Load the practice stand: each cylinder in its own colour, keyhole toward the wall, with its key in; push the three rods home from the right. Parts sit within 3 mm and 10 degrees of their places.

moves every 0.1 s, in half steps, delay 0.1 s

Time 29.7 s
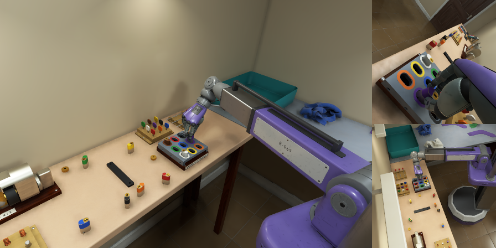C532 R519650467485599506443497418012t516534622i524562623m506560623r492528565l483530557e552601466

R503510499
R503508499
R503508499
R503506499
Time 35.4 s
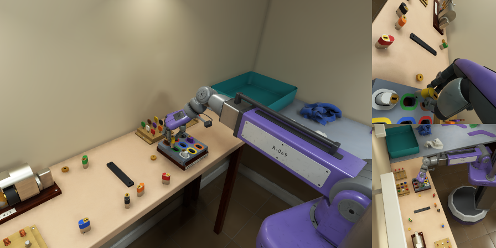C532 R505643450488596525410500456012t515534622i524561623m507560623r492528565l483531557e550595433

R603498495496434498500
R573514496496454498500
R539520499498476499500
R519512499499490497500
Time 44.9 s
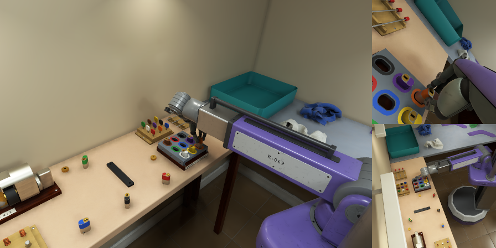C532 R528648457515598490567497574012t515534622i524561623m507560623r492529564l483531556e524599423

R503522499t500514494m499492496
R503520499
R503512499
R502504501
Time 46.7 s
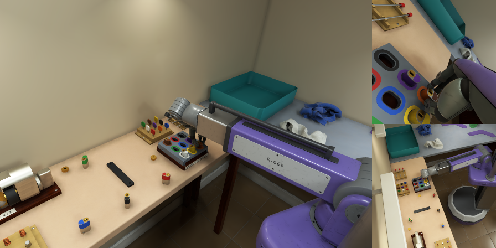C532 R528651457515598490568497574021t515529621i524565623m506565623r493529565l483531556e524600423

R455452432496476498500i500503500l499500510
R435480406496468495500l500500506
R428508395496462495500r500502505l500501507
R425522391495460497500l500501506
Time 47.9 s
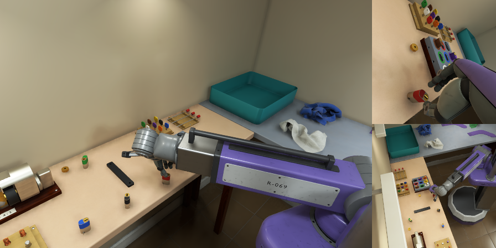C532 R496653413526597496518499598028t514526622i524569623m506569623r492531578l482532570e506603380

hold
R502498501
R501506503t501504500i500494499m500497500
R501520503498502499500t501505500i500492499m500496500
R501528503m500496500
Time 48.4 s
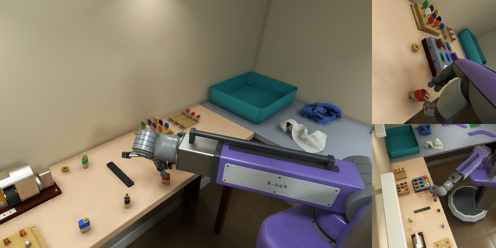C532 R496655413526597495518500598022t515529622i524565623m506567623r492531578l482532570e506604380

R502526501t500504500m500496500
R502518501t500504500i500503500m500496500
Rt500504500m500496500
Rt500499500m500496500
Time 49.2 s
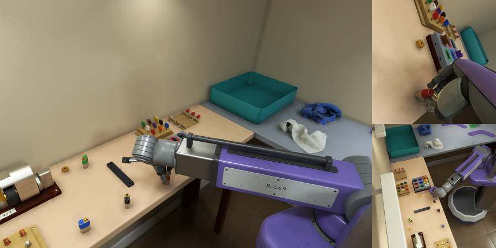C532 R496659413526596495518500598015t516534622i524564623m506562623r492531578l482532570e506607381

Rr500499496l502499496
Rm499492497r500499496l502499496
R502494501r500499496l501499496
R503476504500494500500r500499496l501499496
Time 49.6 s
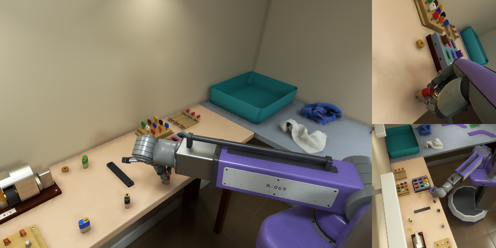C532 R496659413526596495518500598012t516535621i523563623m506562623r492530573l484530564e506607381

R503456511500484500500m500492497r500499496l501500496
R505454528500462500500r500499496
R507462542500440500500r500499496
R508472552502426501500r500499496l500500498
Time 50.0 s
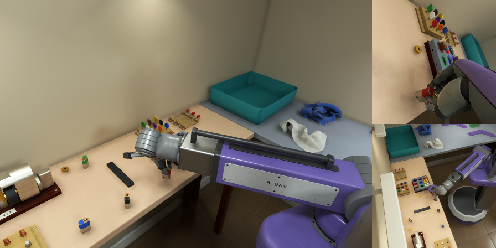C532 R496652417527596499501501600012t516535621i523563623m506562623r492529569l484530560e512601383

R507478554502424501500
R502482558502422501500
R496484562499422502500r500500497l500501499
R493484567499420502500
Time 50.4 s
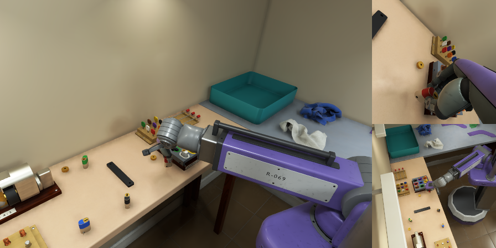C532 R496648430523596514444501583012t516535621i523563623m506562623r492528566l483530557e526598391

R495484568501420503500
R505484562501420503500
R518484555501422503500t500512496r499501498
R526484548501422503500
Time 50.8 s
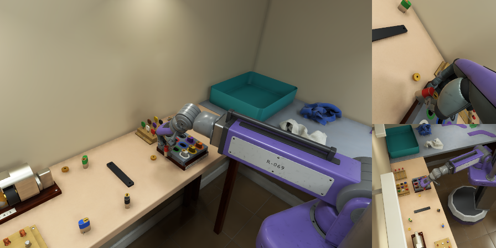C532 R496645441514597522412502548012t516535621i524563623m506562623r492528565l483531557e537596408

R527484547501422503500
R522484551499422502500
R515484556499420502500
R511486559500422500500
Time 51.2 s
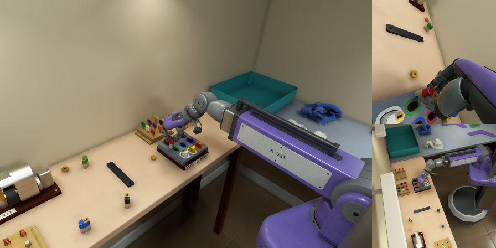C532 R500642453498597526401501489012t515535622i523563623m506562623r492529564l483531556e545594428

R510488560500422500500
R510496558500424500500
R509504555499428502500
R508518541498446499500
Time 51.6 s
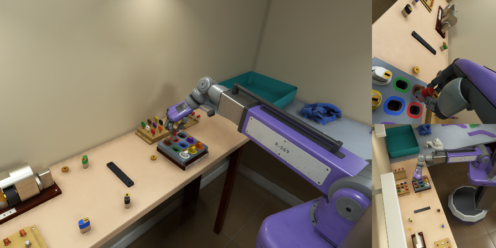C532 R501641463486596523416501445012t515535622i523563623m506562623r492529564l483531556e544593452

R506526526498466499500
R505520512500484500500
R504508502
hold
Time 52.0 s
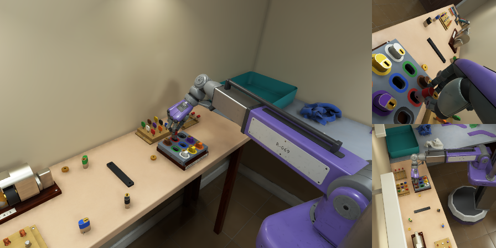C532 R501646468481596519430500428012t515535622i523563623m506562623r492529564l483531556e542597460

hold
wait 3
R504496497
hold
hold
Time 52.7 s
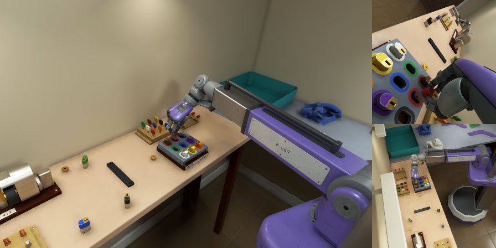C532 R502646467481596519430500428012t515535622i523563623m506562623r492529564l483531556e542597459

hold
R504498502497496501500
R505500503495492502500
R506502506494488503500t499511496i499494498m500492496
R507502504494488503500
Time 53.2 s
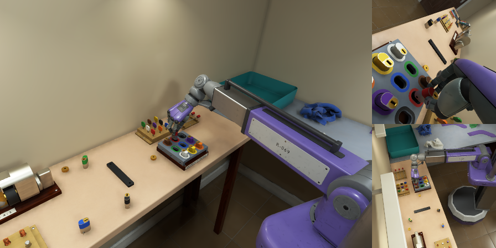C532 R502646468480597516433498426012t515535622i523563623m506562623r492529564l483531556e542598462

R505508503
R504514500
R503520499
R503522499
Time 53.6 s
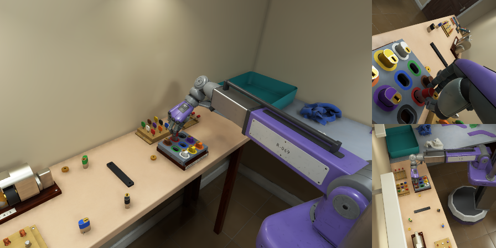C532 R502649468478597513436496423012t515535622i523562622m506561622r492529564l483531556e542601464

R503520499
R503516499
R503508499
hold
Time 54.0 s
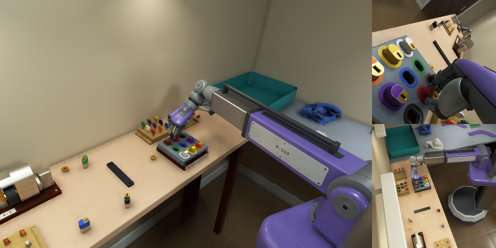C532 R502653468478597513436496423012t515535622i523562622m506561622r492529564l483531556e542604464

hold
R503500499t500509497i500497500m500494498r500500499
Rt500503499i500499500m500498499
Rt500499500i500500499m500501500r499500500
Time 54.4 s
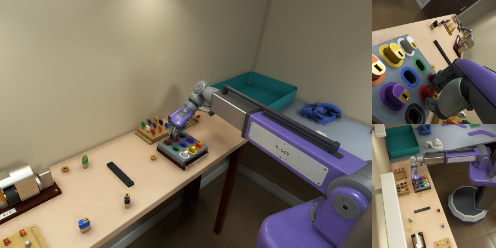C532 R502653468478597513436496423013t515535622i524563623m506562622r492529564l483531556e542604464

Ri500500499r499500500
Rt500499500i500501500r500500499
R503494499t500499500i500501500m500501500r500500499
R499470497t500497500i500503501m500503500
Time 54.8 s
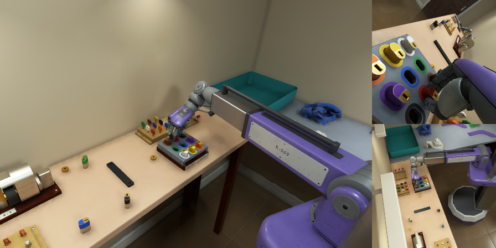C532 R502653468478597513436496423016t515533622i524564622m506564623r492529565l483531556e542604464

R489448494498502499500t500496500i500504500m500505499
R450450475497514496500t500496500m500503500r500500501l500500501
R407468454495526493500t500495500i500503500m500502500r500500505l500500506
R378490440493532492500m500501501r500502509l500501510
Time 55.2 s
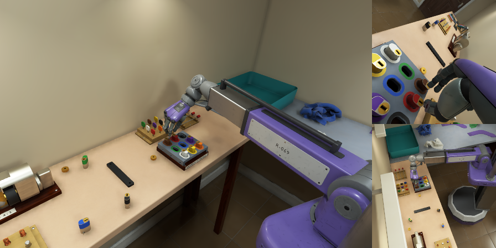C532 R492645463482598513429496429025t515529622i524568622m506568622r492528566l483531558e534597459

R370504438493534492500l500500506
R366512436492536493500m500501500r500501505l500500506
R364514435494536494500i500499500r499501503l500500505
R366514436493536496500r499501503
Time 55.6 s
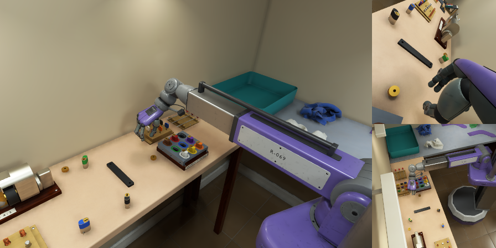C532 R466647451492599511414498449028t514526622i524569623m506569623r492530575l482531566e511598446

R367514435491536495500r500501503
R368514437490536497500l500501502
R366514436490536497500i500501500r500500501l500501502
R368516437490536497500
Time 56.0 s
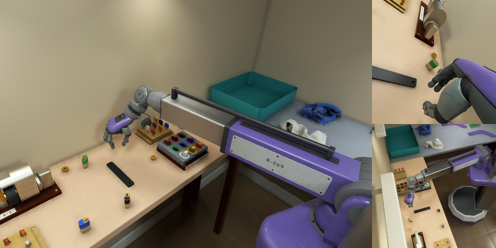C532 R439650439498600506404500471027t515526622i524568623m506569623r492531578l482532569e487600434

R379514441492534498500
R402510454493528501500
R431506467495520502500
R464502483497510501500
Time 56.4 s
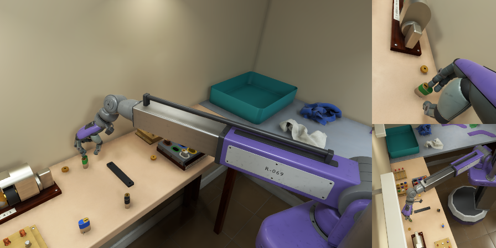C532 R419653429500600500400500490028t515526622i524569623m506569623r491531578l482532570e469602424

R489500492
hold
hold
R504510502499506502500t500503500m500497500
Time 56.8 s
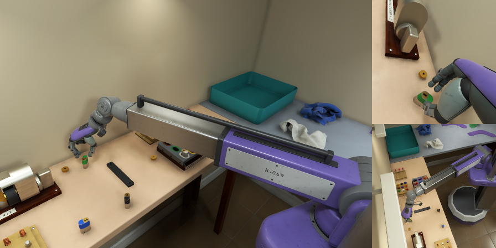C532 R417653428500600500400500492028t515526622i524569623m506569623r491531578l482532570e467602423

R504524502499512502500t500505500i500498500m500496500
R504526502500510500500m500496500
R503522499t500504500m500496500
R503512499t500504500i500498500m500496500
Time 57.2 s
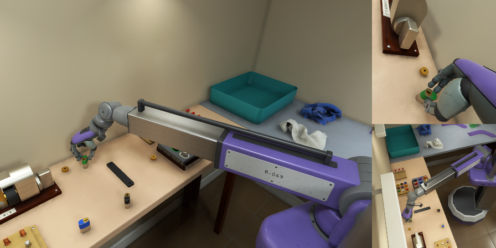C532 R417659429500600500400500497019t515531622i524568623m506564623r491531578l482532570e468607422

Rt500504500m500496500
Rt500504500i500498500m500496500
Rt500499500i500498500m500501500
hold
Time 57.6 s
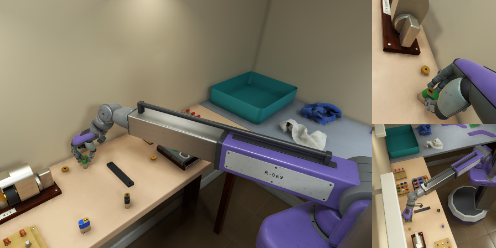C532 R417659429500600500400500497016t515533622i524566623m506562623r491531578l482532570e468607422

Ri500498501
Ri500498500
Ri500496500
Ri500495499
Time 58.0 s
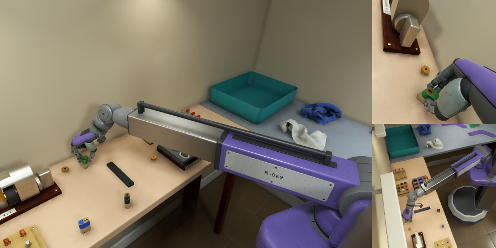C532 R417659429500600500400500497016t515532622i524563623m506563623r491531578l482532570e468607422

hold
Rt501504499i499500500m500498500r500500499
Rt501511497i499499500m500496499r500499497l501500498
Rt502516494i499496499m500493497r500499496l501499496
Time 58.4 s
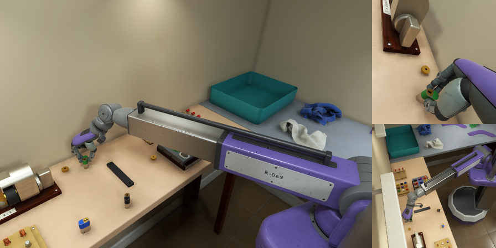C532 R417659429500600500400500497014t515533622i523562623m506562623r491531578l482532569e468607422

Ri499493498m500493497r500499496l502499496
Rt501513496i499491498m499492497r500499496l502499496
Rt501512496r500499496l502500496
R503494499r500499496l501499496
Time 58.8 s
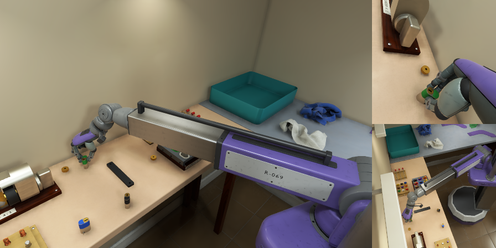C532 R417659429500600500400500497012t515535622i523561623m506561622r492530573l484531564e468607422

R508474502500506500500t501513495m500493497r500499496l501499496
R519454503500514500500t501514495i499494499r500499496l500500497
R549450511500536500500
R579462518500560500500r500499496l500501498
